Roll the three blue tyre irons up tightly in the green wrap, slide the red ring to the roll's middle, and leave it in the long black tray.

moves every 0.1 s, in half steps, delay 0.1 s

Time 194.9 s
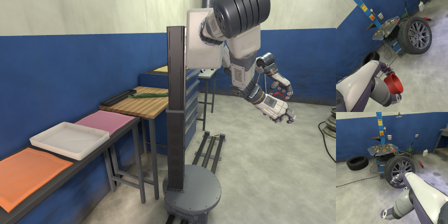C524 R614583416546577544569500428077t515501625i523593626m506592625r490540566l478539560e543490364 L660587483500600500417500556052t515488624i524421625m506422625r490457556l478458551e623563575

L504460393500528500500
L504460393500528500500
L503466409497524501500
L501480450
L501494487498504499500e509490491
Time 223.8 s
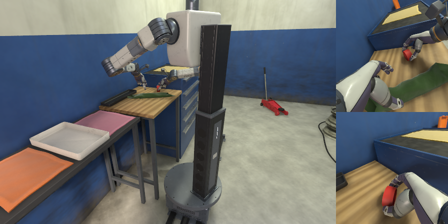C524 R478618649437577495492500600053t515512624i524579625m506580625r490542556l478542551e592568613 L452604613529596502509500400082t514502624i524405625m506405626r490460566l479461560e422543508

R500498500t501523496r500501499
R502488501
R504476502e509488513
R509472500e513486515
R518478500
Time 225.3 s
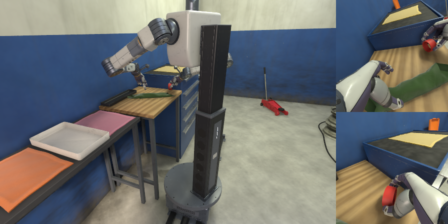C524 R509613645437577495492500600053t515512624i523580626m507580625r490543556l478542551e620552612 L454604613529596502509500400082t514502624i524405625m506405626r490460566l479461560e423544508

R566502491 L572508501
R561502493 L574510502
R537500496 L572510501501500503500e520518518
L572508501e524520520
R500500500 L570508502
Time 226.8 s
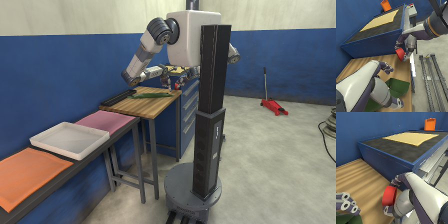C524 R521613644437577495492500600053t515512624i523580626m507580625r490543556l478542551e629545610 L505610614526597502509500400082t515502624i524405625m506405626r490460566l479461560e445561521

hold
hold
L500522504e503500504
L499542511
L498548510
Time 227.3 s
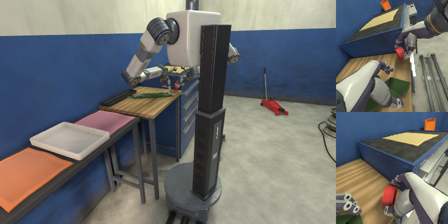C524 R521613644437577495492500600053t515512624i523580626m507580625r490543556l478542551e629545610 L504614615526597502509499400082t515502624i524405625m506405626r490460566l479461560e445561522

L498540504
R500500500 L500536500
L502532501
L502522501
L500508500
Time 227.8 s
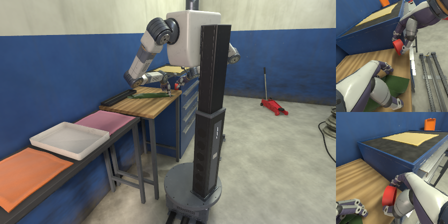C524 R521613644437577495492500600053t515512624i523580626m507580625r490543556l478542551e629545610 L504623616526597502508500400082t515502624i524405625m506405625r490460566l479461560e448564522

hold
hold
Lt500494500i500505500m500505500
hold
Lt500494500i500504500m500505500
Lt500495500i500505500m499506500
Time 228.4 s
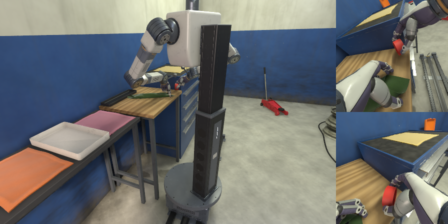C524 R521613644437577495492500600053t515512624i523580626m507580625r490543556l478542551e629545610 L504623616526597503509501400073t515497624i523410625m507407625r490460566l479461560e448564521

Lt500495500
Lt500495500i500505500m499505501
Lt500495500i500505500m500505501
Lt500495500i500505500
Lt500495500i500505500m500505500
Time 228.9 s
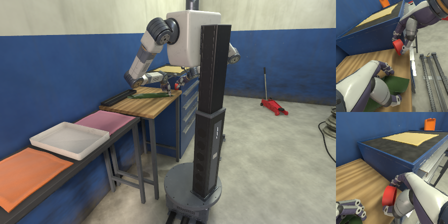C524 R521613644437577495492500600053t515512624i523580626m507580625r490543556l478542551e629545610 L504623616526597503508501400062t515490624i523417625m507410625r490460566l479461560e448564521

Lt500496500i500505500m500505500
Lt500496500i500505500
Lt500497500i500505500m499505500
Lt500497500i500505500m499505500
Lt500497500i500505500
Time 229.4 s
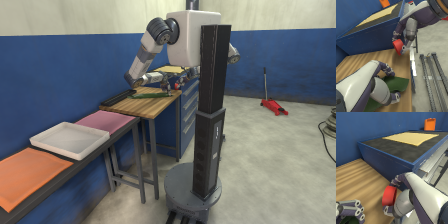C524 R521613644437577495492500600053t515512624i523580626m507580625r490543556l478542551e629545610 L504623616526597503508501400050t515484624i523424626m507413625r490460566l479461560e448564521

Lt500497500i500505500m500505500
Lt500497500i500505500
Rt500521497i500489498m499489497 Lt500502500i500505500m500500501
Li500505500
Li500505500
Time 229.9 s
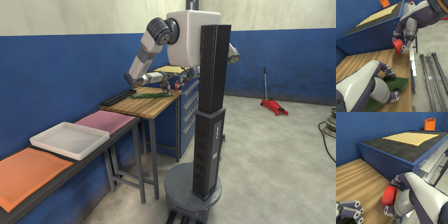C524 R521613644437577495492500600053t515512624i524579625m506580625r490543556l478542551e629545610 L504623616526597503508501400043t515483624i523433626m507416625r490460566l479461560e448564521

Li500506500
Rt502523497 Li500506500
Li500506500
Li500506500
Li500506500
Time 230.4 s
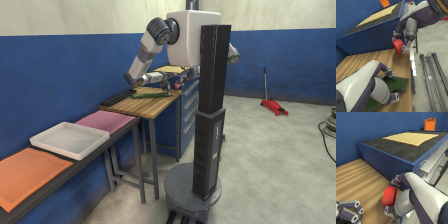C524 R521613644437577495492500600053t514512624i524579625m506579625r490543556l478542551e629545610 L504623616526597503508501400040t515484624i524441626m507416625r490460566l479461560e448564521

Li500506500
Li500506499
Li500506499
Li500506499
Lt500498500i500502500m499501500
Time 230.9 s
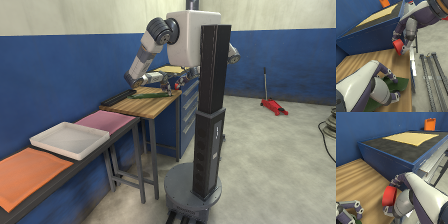C524 R521613644437577495492500600053t515512624i524579625m506579625r490543556l478542551e629545610 L504623616526597503508501400035t515484624i524451625m507416625r490460566l479461560e448564521

Lt501486498i498504498m499506499r500500499l500500499
Lt502474495i497508496m499513498r500500497l500500497
Lt503468491i496512494m499517497
Lt502476492i497511495m500515497r500500497l501500497
Lt502479492m500510498r500500497l501499497
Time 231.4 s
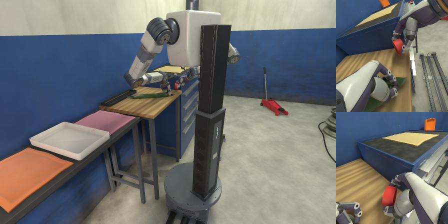C524 R521613644437577495492500600053t515512624i524579625m506579625r490543556l478542551e629545610 L504623616526597502509500400005t515463621i524454624m506432622r490460563l479461557e449564521

Lt503484494i495512494r500500497
Lt503491498i498509496m500500502r500500497l500500498
Lt503496499i499506497m500497502r500500497l500500498
Lt502495499l500500498
Lm500499501r500499498l500499498
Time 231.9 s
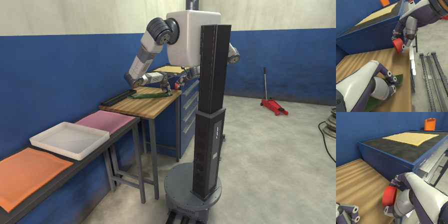C524 R521613644437577495492500600053t515512624i524579625m506579625r490543556l478542551e629545610 L504623616526596502509500400002t514461621i525453624m506435623r490460558l479460553e448564521

Rt503523497i499489499
Lr499499499l500499499
Lt502495499r499499499l500499499
Lt502494499i496507497
Lt502494498m500501500r500499499
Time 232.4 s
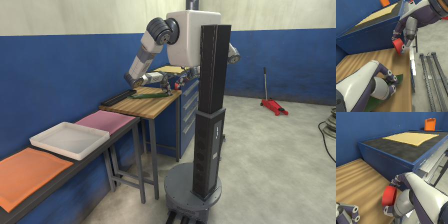C524 R521613644437577495492500600053t516512625i524579625m506579625r490543556l478542551e629545610 L504623616526597502509500400001t514460622i524452625m506435623r490458557l478458551e448564521

Lt502493498i496508497r500498499
Li497510496
Lm500501500
Lt504491497m500502500
Lt503490496
Lt503489496m500502499
Lt503488496i496509496
Rt500523496
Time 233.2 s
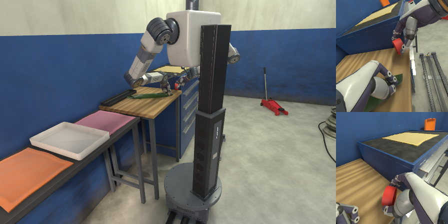C524 R521613644437577495492500600053t516512625i524579625m506579625r490543556l478542551e629545610 L504623616526597502509500400000t513460622i524453624m506438622r490457556l478458551e448564521

Lt503495498i497506497m500498501
Lt503495498
hold
hold
hold
L500494500501500494500
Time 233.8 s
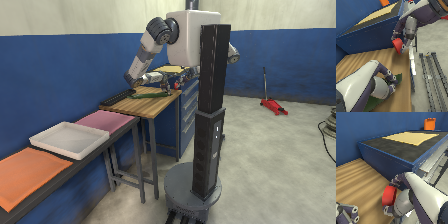C524 R521613644437577495492500600053t515512624i524579625m506580625r490543556l478542551e629545610 L504623616526596502509500400000t513460621i524452625m506437623r490457556l478458551e448564521

L497486501501500487500
L496482500502500486500
L497482501501502485500
L498482499501502483500
L497482501501500483500
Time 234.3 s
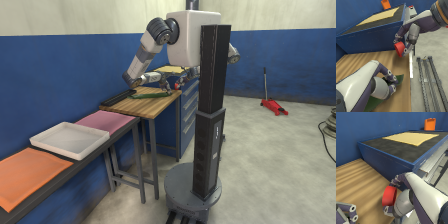C524 R521613644437577495492500600053t515512624i524579625m506580625r490543556l478542551e629545610 L504619616537593503508500400000t513460621i524453625m506436623r490457556l478458551e445563519

L498488499
hold
hold
hold
hold
hold
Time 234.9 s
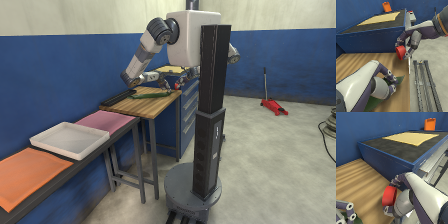C524 R521613644437577495492500600053t515512624i524579625m506580625r490543556l478542551e629545610 L504617616542591503508500400000t513460621i524453625m506436623r490457556l478458551e444562519

R507504477t502522497
R513508453e514502480
R517510440e516504475
R516508443
R509508449
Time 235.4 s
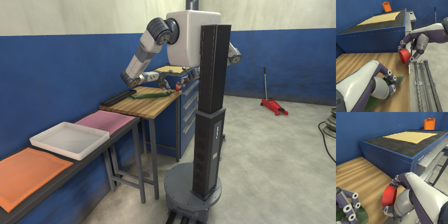C524 R524615635437577495492500600053t515512625i524579625m506580625r490543556l478542551e632546605 L504617616542591503508500400000t513460621i524453625m506436623r490457556l478458551e444562519

R503508455
R500506458
R500506458
R495506464
R488504474
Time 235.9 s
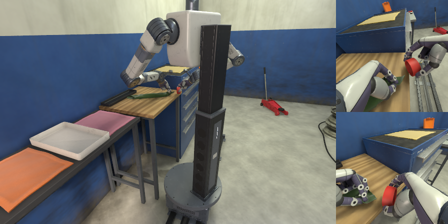C524 R524617623437577495492500600053t515512625i524579625m506580625r490543556l478542551e633550598 L504617616542591503508500400000t513460621i524453625m506436623r490457556l478458551e444562519

R480502486
R477502493e483518503
R475504497
R474502499
R477502498
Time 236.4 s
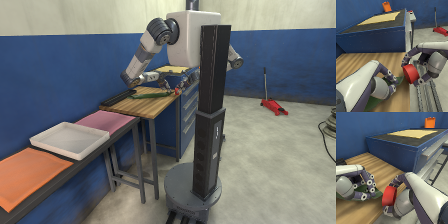C524 R519618620437577495492500600053t515512625i524579625m506580625r490543556l478542551e629555598 L504617616542591503508500400000t513460621i524453625m506436623r490457556l478458551e444562519

R479500497
R479502497
R479502497
R487502499
hold
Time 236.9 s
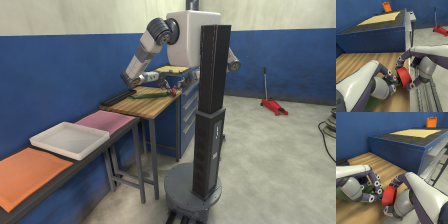C524 R513618619437577495491500600053t515512625i524579625m506580625r490543556l478542551e626559597 L504617616542591503508500400000t513460621i524453625m506436623r490457556l478458551e444562519

hold
hold
Lt503499500i499503499m500498501r500500501l500500501
Lt502515503i502484503m500487502r500501502l501501503
Lt502532504i504464503m500477502r500501505l501502507
Lt501536502i500460500m500477501r500502505l500501504
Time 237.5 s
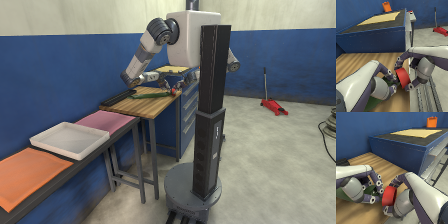C524 R513618619437577495492500600053t515512625i524579625m506580625r490543556l478542551e626559597 L504617616542591503508500400028t515474625i526437628m506423625r490458559l479460554e444562519

Li500472498m500484500l500501502
Li497486498r500500502l500500502
Lr500500502
Rt502523496i499488498m500489498 Li498496499r500500502
Lr500500502l500500502
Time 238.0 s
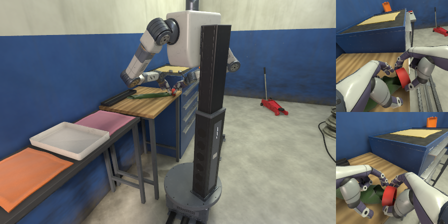C524 R513618619437577495492500600053t515512625i524579625m506580625r490543556l478542551e626559597 L504617616542591503508500400076t515499624i523408625m506408625r490459564l478460558e444562519

Lr500500502
hold
Li501500500r500501501
Lr500501501
hold
Rt501522497m500490498 L500486500e492490503
L500460500
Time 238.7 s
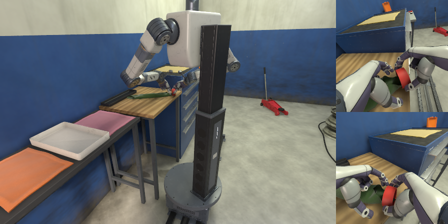C524 R513618619437577495492500600053t515512625i524579625m507580625r490543556l478542551e626559597 L504617616542591503508500400076t515499624i524407625m506408625r490460566l478460560e443562519

L494442499506500501500
L483442499516500503500
L467450495530500507500
L449458491546498511500
R496500498 L452472489543498511500
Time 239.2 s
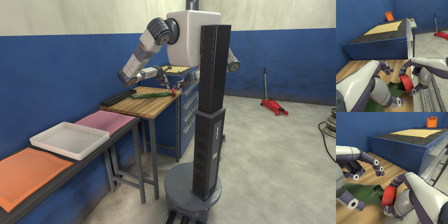C524 R513618619437577495491500600053t515512625i524579625m507580625r490543556l478542551e626559597 L499604616538591517508516402076t515499624i524407625m506408625r490460566l478460560e438561510

R489500495 L475488493523500507500
R483502494
R482502496
R482502496
R483500494
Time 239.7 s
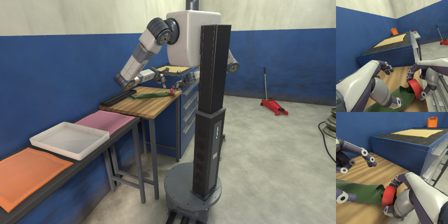C524 R510618618437577495492500600053t515512625i524579625m507580625r490543556l478542551e623562596 L494601616535588531507531405076t515499624i524407625m506408625r490460566l478460560e438563505

R483500494
R483502494
R486502496
hold
hold
